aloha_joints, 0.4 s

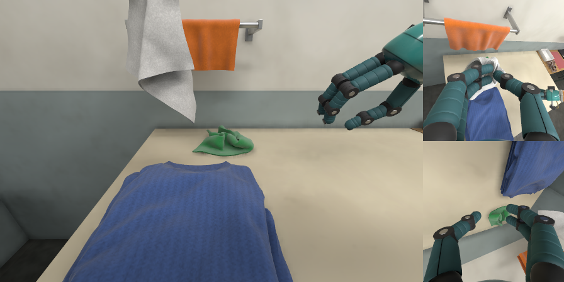R joints 62 80 -53 115 89 -56 -46, 482 -224 983, 36 39 -85, -16 92 36, 44, tips 0 -31 145, 12 30 146, -12 30 146. L joints 98 69 -58 105 -96 59 -36, 567 111 1245, 67 -45 -59, -33 -89 31, 0, tips 0 8 143, 12 -9 145, -12 -9 145. Torso joints 486. Base. Head 0 26. Camera 200 1 1074, 90 0 -44, 0 -100 0
[1.717, 1.211, -1.016, 1.828, -1.681, 1.028, -0.632, 0.00, 0.000, 0.008, 0.143, 0.012, -0.009, 0.145, -0.012, -0.009, 0.145, 1.086, 1.395, -0.924, 2.005, 1.548, -0.980, -0.794, 0.35, 0.000, -0.031, 0.145, 0.012, 0.030, 0.146, -0.012, 0.030, 0.146, 0.486, 0.000, 0.000, 0.000, -0.001, 0.451]

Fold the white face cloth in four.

[1.719, 1.209, -1.017, 1.829, -1.684, 1.029, -0.629, 0.00, 0.000, -0.014, 0.130, 0.012, 0.009, 0.136, -0.012, 0.008, 0.136, 1.084, 1.398, -0.924, 2.005, 1.551, -0.977, -0.797, 0.35, 0.000, -0.031, 0.145, 0.012, 0.030, 0.146, -0.012, 0.030, 0.146, 0.486, -0.010, -0.035, 0.000, -0.001, 0.452]
